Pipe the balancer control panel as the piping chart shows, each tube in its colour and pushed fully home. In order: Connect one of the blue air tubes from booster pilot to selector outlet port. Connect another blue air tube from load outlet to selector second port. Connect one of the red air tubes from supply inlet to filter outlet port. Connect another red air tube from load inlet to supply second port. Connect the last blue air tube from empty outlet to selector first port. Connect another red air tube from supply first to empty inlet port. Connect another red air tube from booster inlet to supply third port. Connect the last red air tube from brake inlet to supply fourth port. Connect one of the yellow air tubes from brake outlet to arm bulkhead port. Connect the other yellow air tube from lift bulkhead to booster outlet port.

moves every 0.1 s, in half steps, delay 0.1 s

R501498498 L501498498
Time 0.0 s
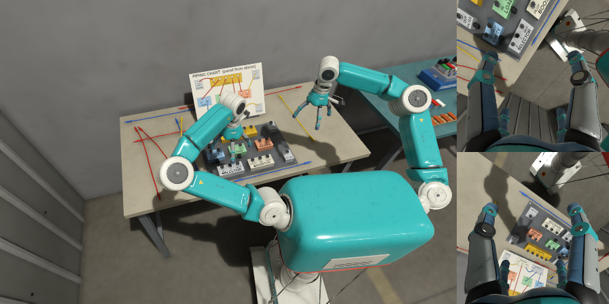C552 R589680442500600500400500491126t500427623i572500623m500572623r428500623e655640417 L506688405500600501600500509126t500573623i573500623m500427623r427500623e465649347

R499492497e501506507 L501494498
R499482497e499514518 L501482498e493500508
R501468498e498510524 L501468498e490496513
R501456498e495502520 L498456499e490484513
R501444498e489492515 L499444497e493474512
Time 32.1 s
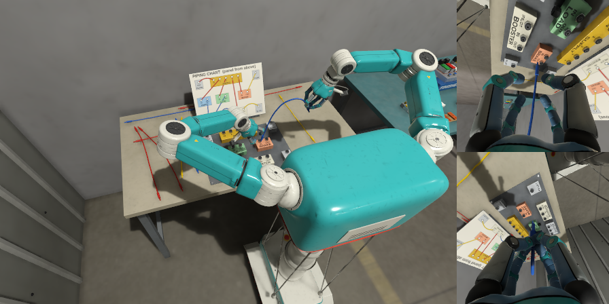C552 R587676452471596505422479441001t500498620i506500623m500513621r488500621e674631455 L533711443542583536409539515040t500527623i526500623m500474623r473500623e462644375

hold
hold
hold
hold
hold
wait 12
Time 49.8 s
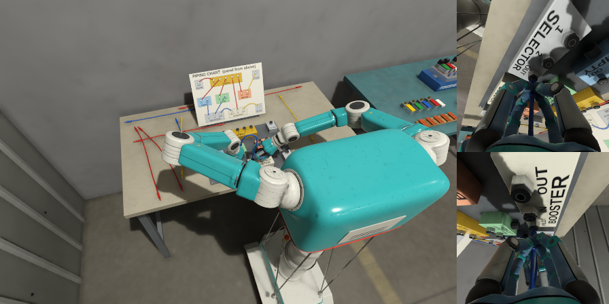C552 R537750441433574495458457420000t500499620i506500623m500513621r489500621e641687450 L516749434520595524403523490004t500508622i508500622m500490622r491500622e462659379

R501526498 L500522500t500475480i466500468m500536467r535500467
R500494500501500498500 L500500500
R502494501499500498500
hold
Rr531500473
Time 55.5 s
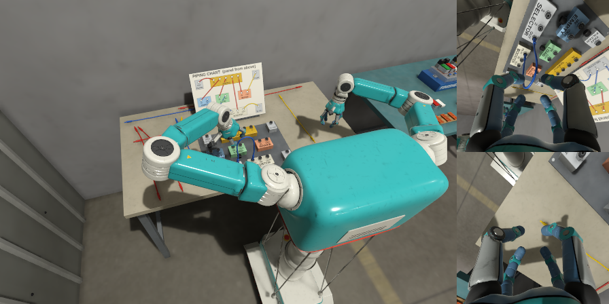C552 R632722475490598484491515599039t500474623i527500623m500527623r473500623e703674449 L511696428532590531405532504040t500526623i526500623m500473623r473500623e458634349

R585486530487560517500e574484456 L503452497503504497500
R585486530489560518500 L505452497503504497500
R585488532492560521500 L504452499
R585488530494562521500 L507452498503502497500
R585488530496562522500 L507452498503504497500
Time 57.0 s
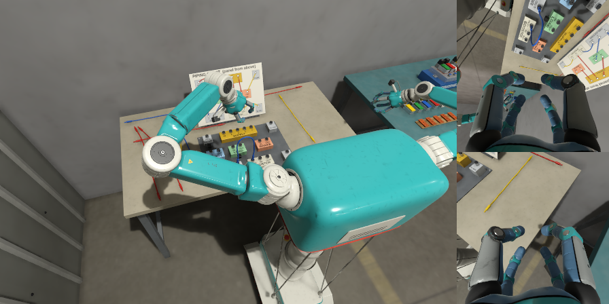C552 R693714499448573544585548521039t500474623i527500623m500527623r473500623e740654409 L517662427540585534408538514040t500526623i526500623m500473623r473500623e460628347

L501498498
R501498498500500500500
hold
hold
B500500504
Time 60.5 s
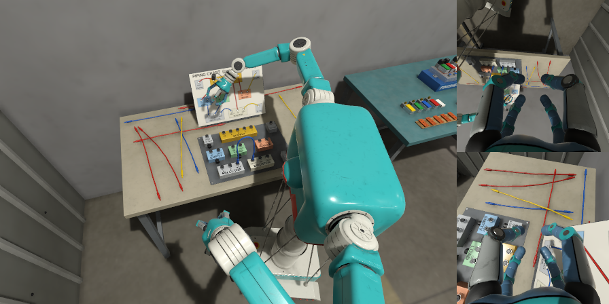C552 R482714503441573465508548587039t500474623i527500623m500527623r473500623e582654519 L495662314481585549458538418040t500526623i526500623m500473623r473500623e555628234

hold
B502542502
B510542505
B520542497
L492500500500502500500 B529541493
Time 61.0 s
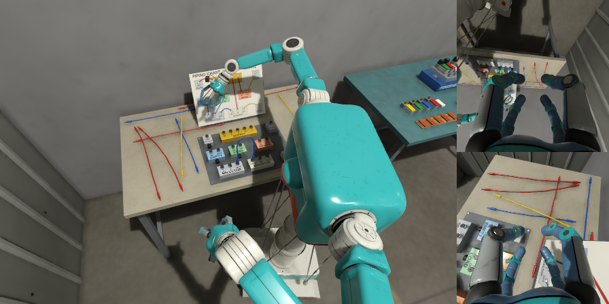C552 R472714497443573462503548588039t500474623i527500623m500527623r473500623e568654518 L495662308477585548462538415040t500526623i526500623m500473623r473500623e556628232

B538540495
B545539498
L498500498 B552539501
B559539504
B563538505
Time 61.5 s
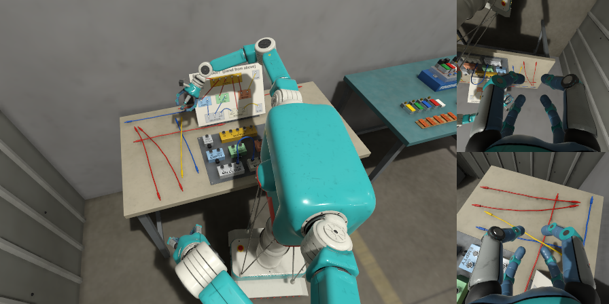C552 R438714488446573458497548588039t500474623i527500623m500527623r473500623e530654516 L473662302474585546467537413040t500526623i526500623m500473623r473500623e538628229

B565537506
B567537505
B566537505
B564537504
B560536503
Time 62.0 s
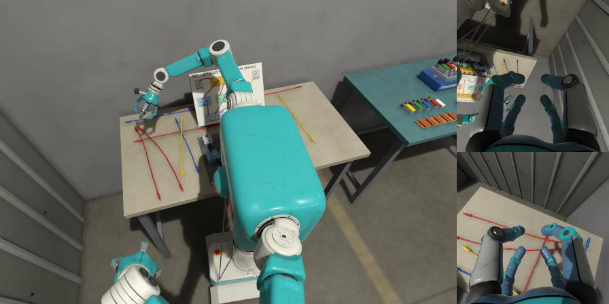C552 R389714472450573453489548587039t500474623i527500623m500527623r473500623e479654508 L443662290470585544476538411040t500526623i526500623m500473623r473500623e515628224

B555536500
B549536497
B541536494
B532537492
B522537488
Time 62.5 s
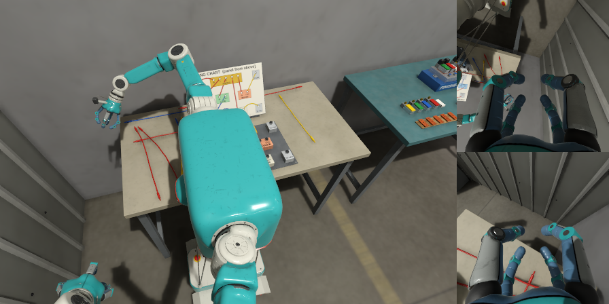C552 R353714457454573450483548586039t500474623i527500623m500527623r473500623e444654501 L420663279467585542482538409040t500526623i526500623m500473623r473500623e499628219

B512537484
hold
R507496504
hold
R498498498
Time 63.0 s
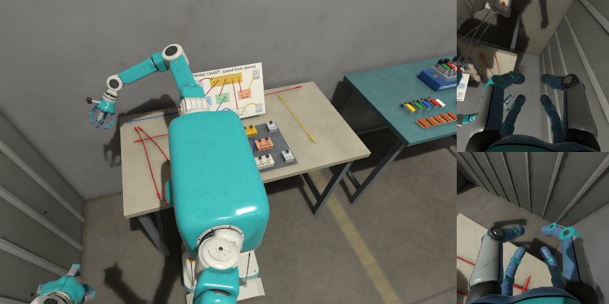C552 R353714460452573451485548586039t500474623i527500623m500527623r473500623e446654501 L414662280468585542479537410040t500526623i526500623m500473623r473500623e490628218

hold
hold
hold
hold
R502496500
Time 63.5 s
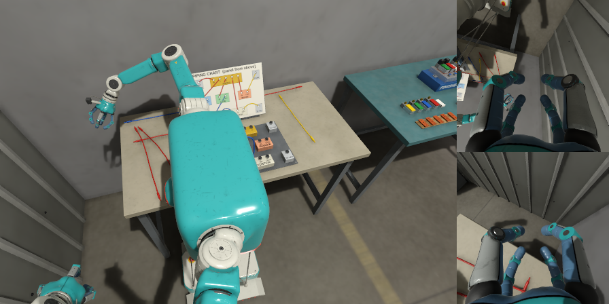C552 R352714459452573451485548586039t500474623i527500623m500527623r473500623e444654501 L414662280468585542480538409040t500526623i526500623m500473623r473500623e491628218

hold
R502500509500502500500 B500500500
R509502533500508500500
R514504558500514500500
R521504584500520500500 L506496499
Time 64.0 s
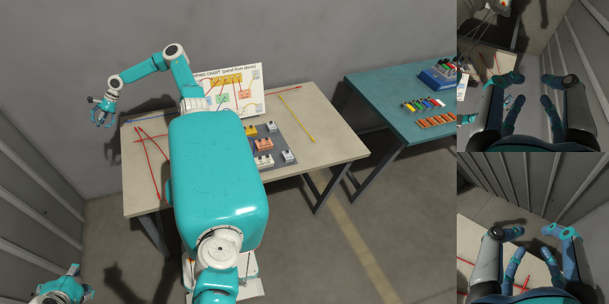C552 R352715463451573453488548587039t500474623i527500623m500527623r473500623e447651501 L413662279468585542480538410040t500526623i526500623m500473623r473500623e491628218

R526506598500522500500
R524510606500524500500
R521510599500524500500 L498500502
R518506576500520500500
R515502554500514502500
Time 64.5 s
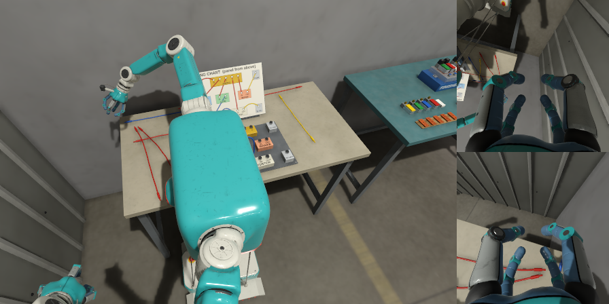C552 R357717489442573464506548587039t500474623i527500623m500527623r473500623e451642500 L414662279468585542480538409040t500526623i526500623m500473623r473500623e491628218

R512502546500510502500
R512504546500510500500e518520510
R512504556500514500500e524524511
R520508578500520500500e531536515
R522508587500520500500e533544516 L502496500
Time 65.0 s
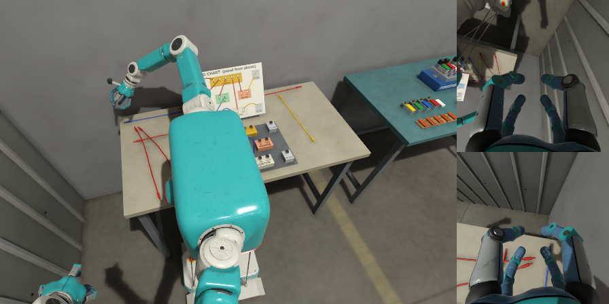C552 R360719503438572470516549586039t500474623i527500623m500527623r473500623e457648503 L414662279468585542480538409040t500526623i526500623m500473623r473500623e492628218

R519506572500516500500e526540512
R510504545500512500500e515524505
Re503512503
hold
R502498500
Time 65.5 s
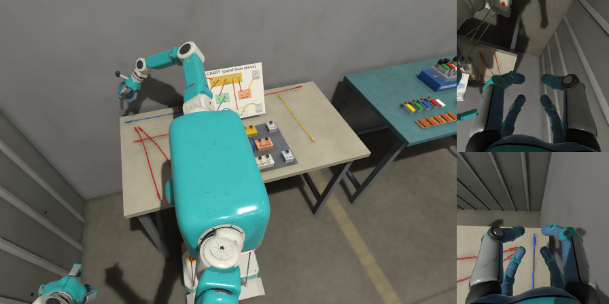C552 R363720516435572477525549584039t500474623i527500623m500527623r473500623e461654505 L414662279468585542480538409040t500526623i526500623m500473623r473500623e492628218

hold
R502500500 L502502500
R500510498e507534504 L500512500e493526494
R500526500e515566505 L500526500e490552492
R500540500e515584505 L500540500e490566492
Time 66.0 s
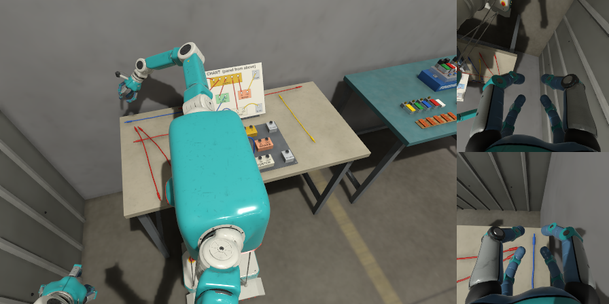C552 R364722516435572478525549584039t500474623i527500623m500527623r473500623e463660506 L414664279468585542480538410040t500526623i526500623m500473623r473500623e490633217

R500550500e512588503 L500548500e490570492
R500546500e508578502 L502546500e491564494
R500540500e506570499 L502542500e493558496
R502540500e506570499 L500540500e491560496
R502540498e504566499 L500538500e491558496
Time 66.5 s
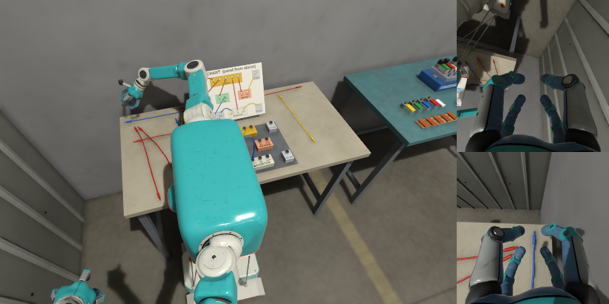C552 R363735516435572478525549584039t500474623i527500623m500527623r473500623e465681506 L414677279468585542480538409040t500526623i526500623m500473623r473500623e488650215

R500536498e502562498 L500536500e491554496
R500530500e502556498 L502532500e493550496
R502532500e502560498 L502534500e490552498
R500532500e503568497 L502532502e486560497
R500526500e503568497 L502526502e482564498
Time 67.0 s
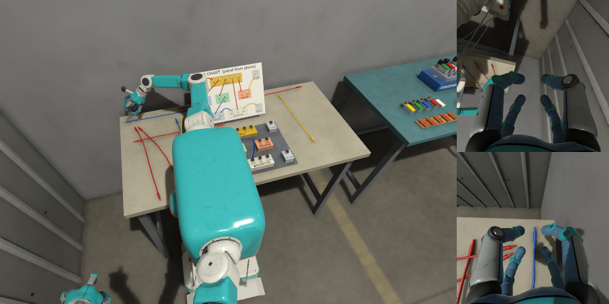C552 R364745516435572478525549584039t500474623i527500623m500527623r473500623e466698505 L414687279468585542480538409040t500526623i526500623m500473623r473500623e485665214

R500512500e501550496 L500512500e482548498
Re499526496 Le488526499
hold
hold
R502500500
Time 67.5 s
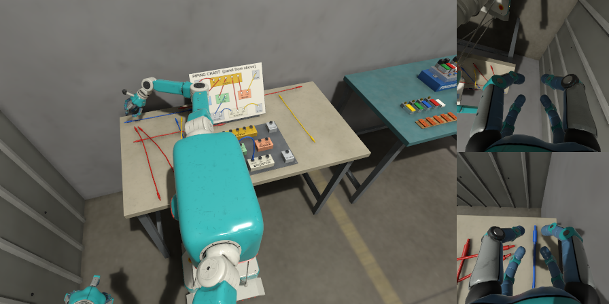C552 R363748516435572478525549584039t500474623i527500623m500527623r473500623e467705505 L414690279468585542480538409040t500526623i526500623m500473623r473500623e483672214

Rt500503500i497500500m500497500r503500500
R496508499t500505499i493500498m500493498r507500498 L502498500
R488522497498502500500t500502500i498500500m500498500r502500500
R480538498498504500500i499500500m500499500r501500500
R478548497500504500500i501500501
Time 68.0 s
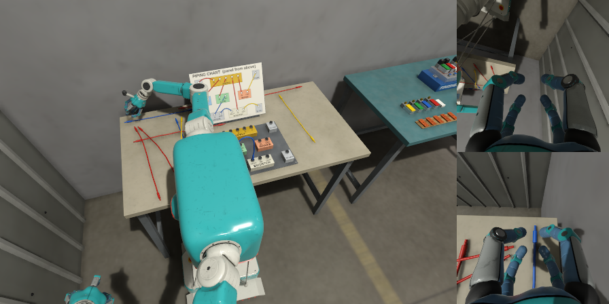C552 R362751516435572478526549583032t500477623i523500622m500523623r477500623e464708504 L414690279468585542480538409040t500526623i526500623m500473623r473500623e483672214

R480554496
R489556495500502500500
R494542499
R500522500
R502514500r498500501
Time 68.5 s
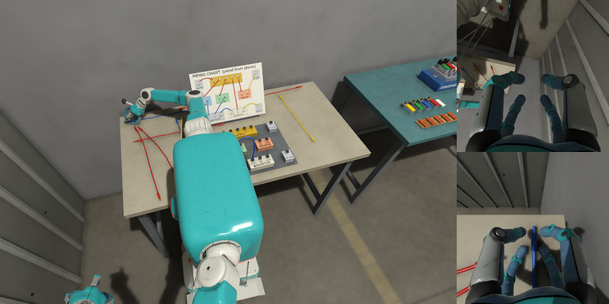C552 R358763515434572479528549582031t500476623i524500623m500521622r479500622e460714501 L414690279468585542480538409040t500526623i526500623m500473623r473500623e483672214

R502514500m500504502
Rm500505502r495500502
Rm500506503
Rt500503500i497500500m500503503r497500503
Rt500505500i495500500m500499502r501500502
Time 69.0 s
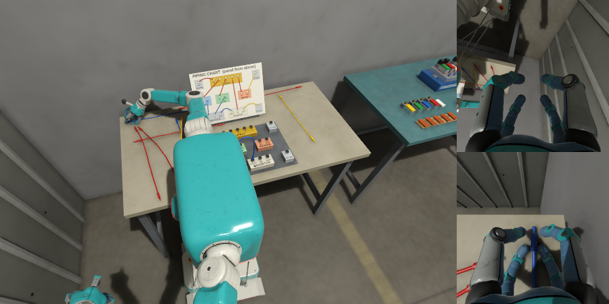C552 R358763515434572479528549583029t500477623i524500623m500519622r480500621e460715501 L414690279468585542480538410040t500526623i526500623m500473623r473500623e483672214

Rt500505500i495500500m500498502r502500502
Rt500505500i495500500m500497501r503500501
Rt500505500i495500500m500500501r500500501
Rt500505500i494500500m500504501r497500501
Rt500505500i494500500m500504501
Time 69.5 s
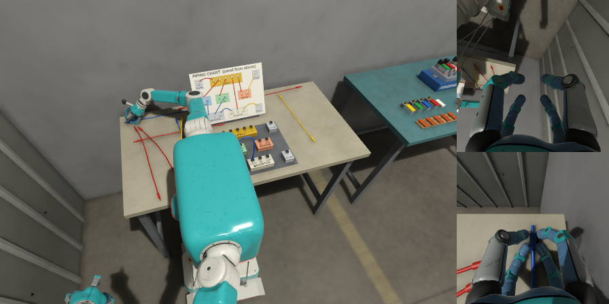C552 R358764515434572479528549583017t500484623i517500623m500515622r485500622e460715501 L414690279468585542480538410040t500526623i526500623m500473623r473500623e483672214

Rt500505500i494500500
Rt500505500i494500500
Rt500505500i494500500
Rt500505500i494500500
Rt500505500i493500500
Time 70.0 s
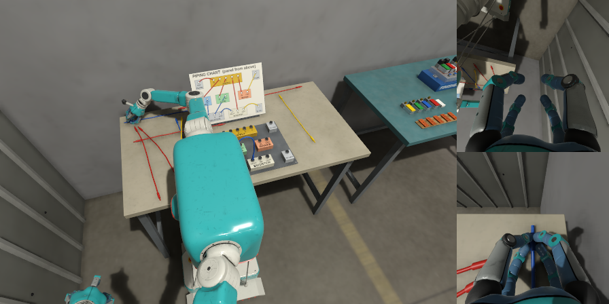C552 R358764515434572479528549583009t500492623i509500624m500515622r485500622e460715501 L414690279468585542480538410040t500526623i526500623m500473623r473500623e483672214

Rt500502498i495500497m500500501r501500500
Rt500503497i493500495m500498499r502500499
Rt500511492i483500487m500487493r513500493
Rt500521485i470500475m500474482r526500482
Rt500526478i464500464m500467473r533500473
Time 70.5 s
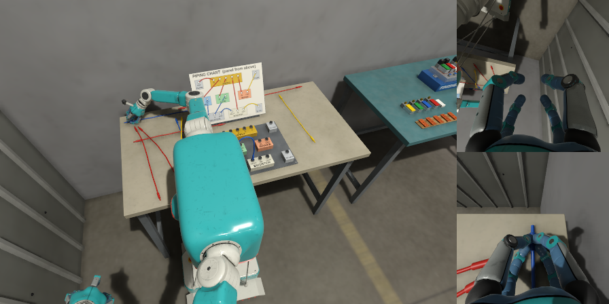C552 R358764515434572479528549583005t500494622i506500623m500513620r487500620e460715501 L414690279468585542480538409040t500526623i526500623m500473623r473500623e483672214

Rt500524480i465500465m500469475r532500475
Rm500469474r532500474
hold
hold
R502502500 L500494500
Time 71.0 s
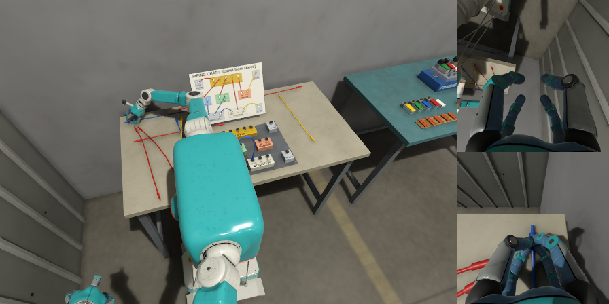C552 R358764515434572479528549583001t500497620i506500622m500512620r488500620e460715501 L414690279468585542480538409040t500526623i526500623m500473623r473500623e483672214

R502492500e501498496 L500486502e492500500
R502476500e501492494 L500470502e486496499
R502456500t500518486i468500472m500473480r528500480e502482492 L502456500e482490500
R502444500t500515490i473500478m500477485r523500485e501474494 L502446498e481480502
R502448500t500515489e499472494 L502452500e485476503
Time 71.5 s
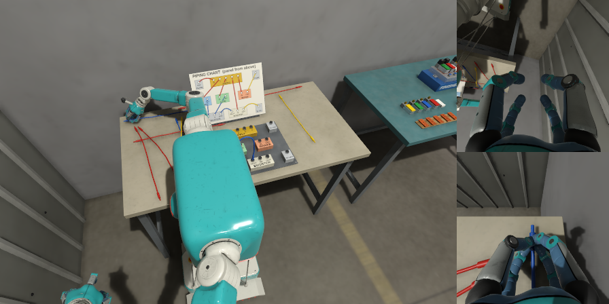C552 R358758515434572479528549582001t500497620i506500623m500512621r488500621e460711500 L414683279468585542480538410040t500526623i526500623m500473623r473500623e479669214

R500454500m500477484r523500484e499472494 L500456502e489472502
R500458500e499472494 L500458500e491472502
R502456500e499472496 L502456500e491472502
R502458500e499472496 L502460500e491474502
R500460498e497474493 L502462500e491474502
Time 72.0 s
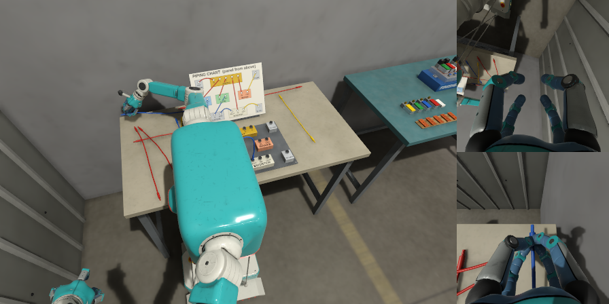C552 R358746515434572479528549582001t500497621i506500623m500512621r488500621e460704499 L414671280468585542480538409040t500526623i526500623m500473623r473500623e477662215

R500460500e497474493 L500460500e491474502
R500460500e496476491 L500462500e489476502
R502472500e494482489 L502472500e494480501
Re496496489 L502486500e496494501
hold
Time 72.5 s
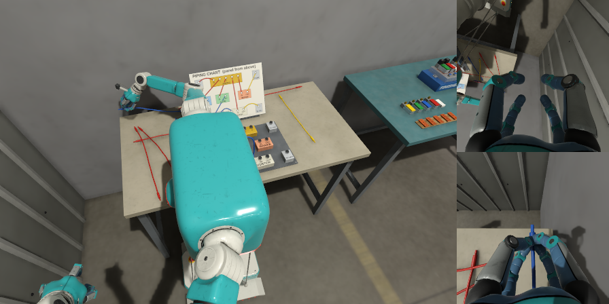C552 R358738515434572479528549582001t500497621i506500623m500512621r488500621e459699496 L414662279468585542480538409040t500526623i526500623m500473623r473500623e475657215

hold
hold
hold
hold
hold
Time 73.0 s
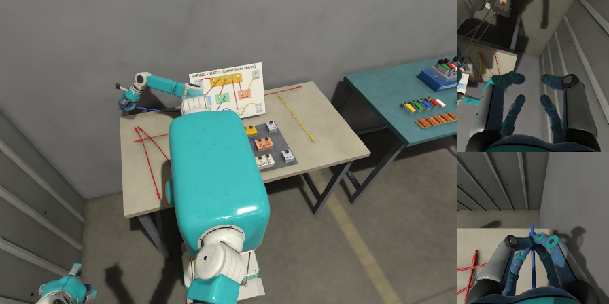C552 R358738515434572479528549582001t500497621i506500623m500512621r488500621e459699496 L414662279468585542480538409040t500526623i526500623m500473623r473500623e475657215

hold
hold
hold
hold
hold
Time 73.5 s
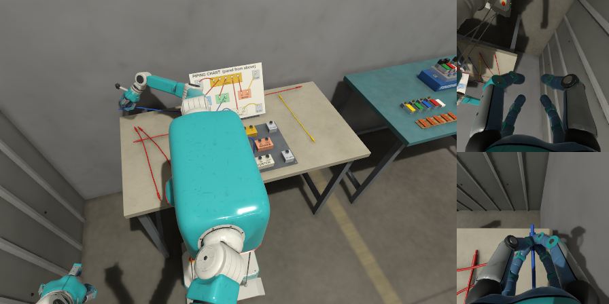C552 R358738515434572479528549582001t500497621i506500623m500512621r488500621e459699496 L414662279468585542480538409040t500526623i526500623m500473623r473500623e475657215

R501466496500498498500 L498502508
R503438488501490496500 L495506515
R508436465504470493500 L489510520
R513452439506450489500 L487514524
R512466427507442487500 L486514528
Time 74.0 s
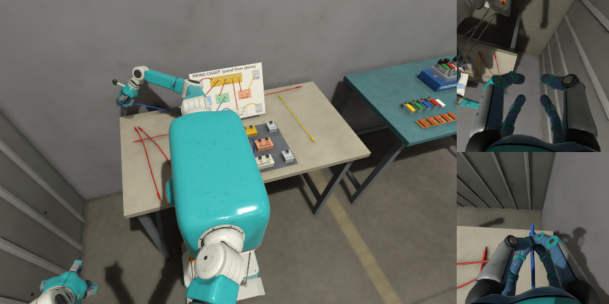C552 R359728510441576471517546587001t500497621i506500623m500512621r488500621e457692499 L412664283468585542480538409040t500526623i526500623m500473623r473500623e471658216

R513474425509440488500t500518486i469500473m500474480r526500480 L486514528
R514478425508438490500t500517487i471500475m500475482r525500482 L488514528
R514478425510438490500t500515489i472500478m500477484r523500484 L488514528
R513480425512440490500 L488514528
R513478423514440493500 L488514526
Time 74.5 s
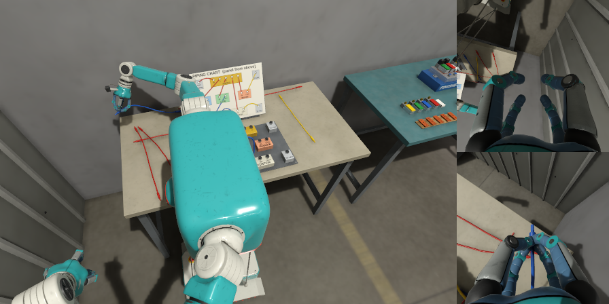C552 R363722489471584454471539588001t500497620i506500623m500512621r488500621e447687498 L408669290468585542480538410040t500526623i526500623m500473623r473500623e464661219

R515480423513440495500i472500477 L488514526502500502500
R514480425513440497500 L488514528
R514478425515440497500 L488514528
R513478423515440499500 L486514526
R513478421514440501500e463470490 L486514526
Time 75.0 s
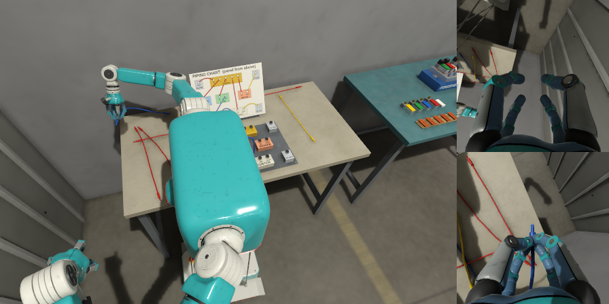C552 R367717469501591458429530564001t500497620i506500623m500512621r488500621e437683495 L404673298467584543480538410040t500526623i526500623m500473623r473500623e458664223

R515480421514440503500e463460492 L488514526
R517478424513440505500t500516487i471500475m500476482r525500482e464466488 L488514526
R517480424513440507500t500516489i472500477m500477484r524500484e459468483 L488514528
R515478423512440509500t500515489r523500484e459466481 L488514528
R515478423512440509500e456470476 L488516526502500502500
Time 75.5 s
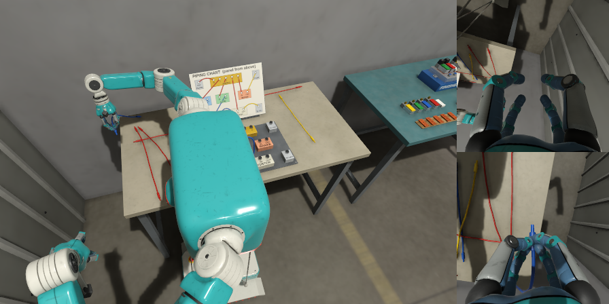C552 R371713448516596476404521519001t500497620i506500623m500512621r488500621e426673491 L400678305467584543480538410040t500526623i526500623m500473623r473500623e451666227

R515474423510440510500e457470474 L490518525
R513472425508440512500e456474470 L490518525
R510468426508440512500e456470468 L489518524
R508464428505442513500e455464463 L489520522
R506460428503440515500e457462462 L491524521
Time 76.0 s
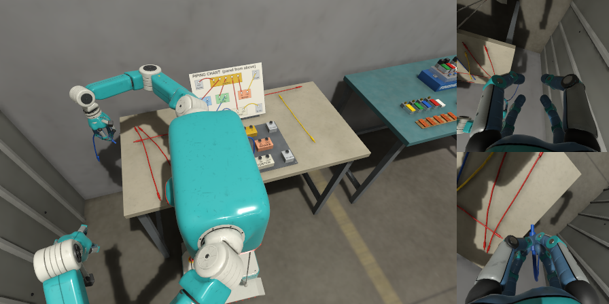C552 R374706429515599494407512465001t500497620i506500623m500512621r488500621e414665483 L397683311466583544480539410040t500526623i526500623m500473623r473500623e447670231

R506460428503440515500e458464458 L494524519
R502460427501440515500e460464458 L494524517
R500460426498440516500e463474455 L495526515
R502460425498440516500e463488453 L495530513
R504462425497442516500e469478454 L498532510
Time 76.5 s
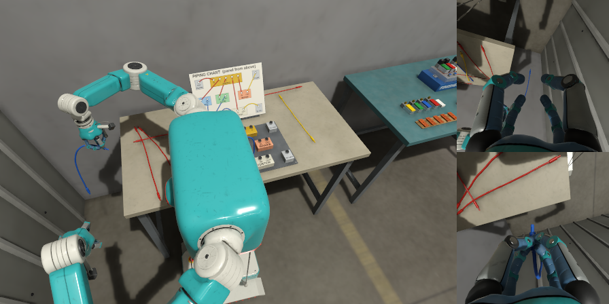C552 R374696409502600500439501421001t500497620i506500623m500512621r488500621e403658471 L394691316466583544480539410040t500526623i526500623m500473623r473500623e445674234

R508460426495440515500e475468457 L498530508
R514460429493440515500e480474463 L501530504502502500500
R521460431491440512500e481488465 L502532502
R525462434489440512500 L502532500
R529462435487440512500 L502532500
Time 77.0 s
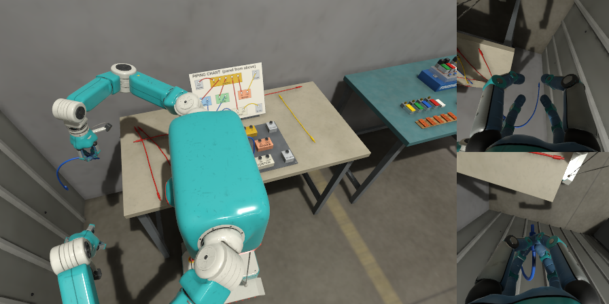C552 R377686389491599492491491401001t500497620i506500623m500512621r488500621e397652460 L394700317467583545479540411040t500526623i526500623m500473623r473500623e446680234

R532460437488440510500 L504532501
R538460441488440508500 L504532501
R538462447486444507500 L504530501
R531470460489456506500 L502522500
R520480476491472502500 L502512500
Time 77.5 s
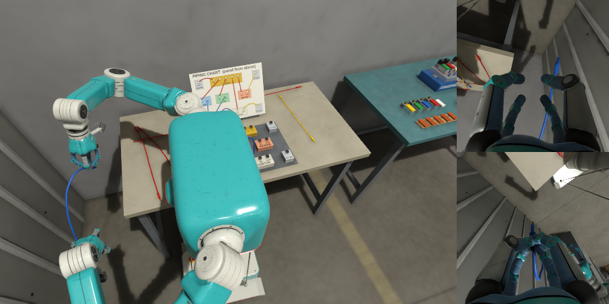C552 R386676372492597475547481414001t500497620i506500623m500512621r488500621e394651452 L394710317467583545479540411040t500526623i526500623m500473623r473500623e449685234

R511490488 L502504500
R505496497498496500500
hold
hold
hold
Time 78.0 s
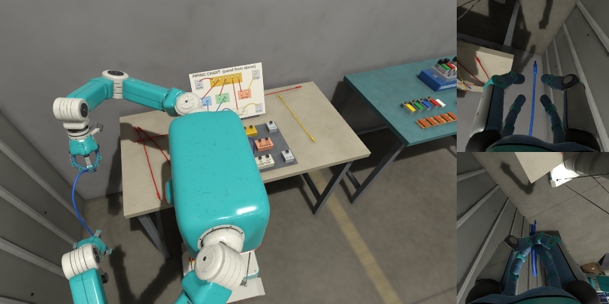C552 R387675370494596473552479417001t500497620i506500623m500512621r488500621e394652451 L394710317467583545479540411040t500526623i526500623m500473623r473500623e449685234

B498500496
B494500488
B490500479
B486500471
R506496503 B483499463
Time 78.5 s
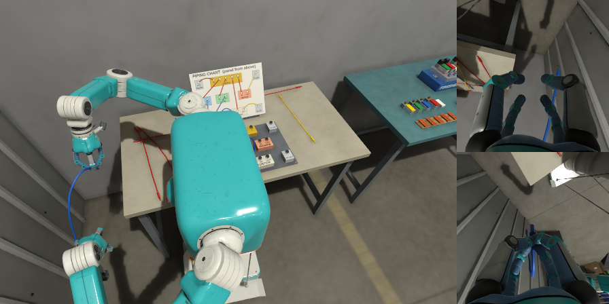C552 R391675375493596473549479415001t500497620i506500623m500512621r488500621e403652457 L395710322469583546476540412040t500526623i526500623m500473623r473500623e446685237

L500498502 B479498454
R500498502500502500500 B475497445
B472496433
B469496421
R504496502 B467495408
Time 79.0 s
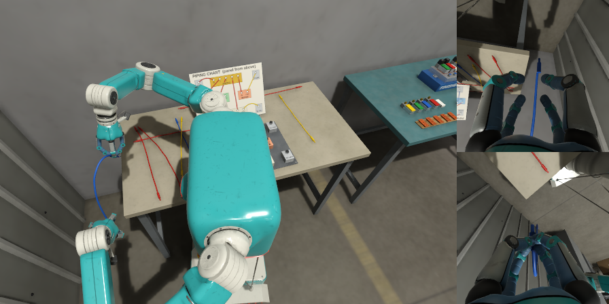C552 R407675390489596474535480409001t500497620i506500623m500512621r488500621e433652469 L403710336475583550463540416040t500526623i526500623m500473623r473500623e442685245

L502498502 B465495400
B464494395
L502496502 B463492392
L502496500 B463490391
B462489389
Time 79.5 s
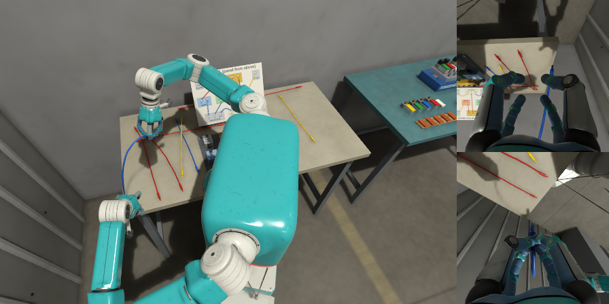C552 R438675411482596478509480403001t500497620i506500623m500512621r488500621e486652481 L420710361490583555442540429040t500526623i526500623m500473623r473500623e431685264

B463488389
R502498499 B464486390
L500498500 B465484393
B466483395
B467481399
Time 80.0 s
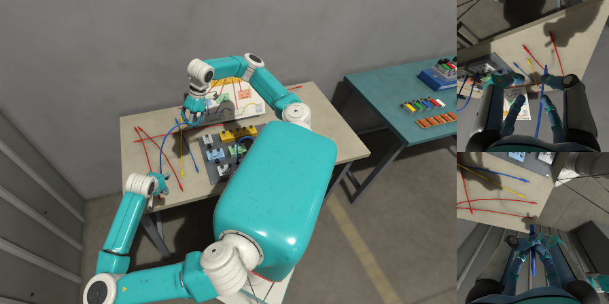C552 R475675425477596484480480404001t500497620i506500623m500512621r488500621e540652478 L443710382506583556424540449040t500526623i526500623m500473623r473500623e425685286

B469479404
B471477410
B474475416
B477474422
B480472430
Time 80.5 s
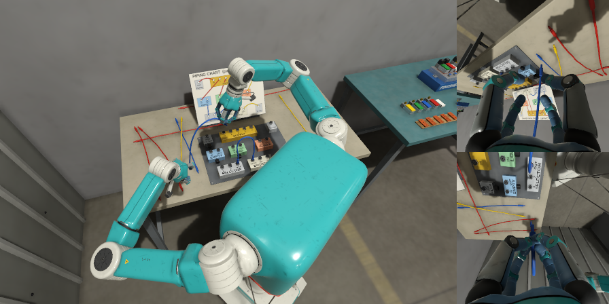C552 R504675428474596490459480411001t500497620i506500623m500512621r488500621e577652466 L463710393519583553414540468040t500526623i526500623m500473623r473500623e424685303

L499498499 B483471438
B487470447
R497498500 L499498499 B490469456
B494468468
hold
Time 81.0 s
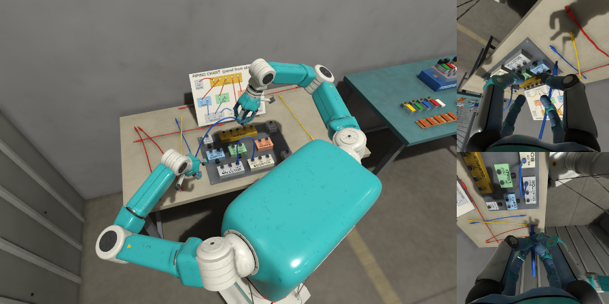C552 R518675429473596493449480416001t500497620i506500623m500512621r488500621e595652459 L473710399525583550411540478040t500526623i526500623m500473623r473500623e423685314

L500498500
R497498498500498500500
hold
hold
R504496498
